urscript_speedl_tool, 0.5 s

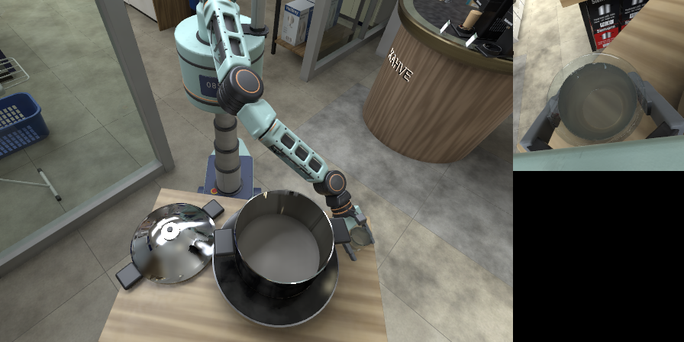R 369 787 306, 50 58 -65, -79 -1 -61, 80. Camera 815, 4 80 60, 100 -5 0

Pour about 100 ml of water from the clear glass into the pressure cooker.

speedl(in_tool([0.001, 0.000, 0.000, 0.00, 0.00, 0.00]), a=5)
rq_move(87)
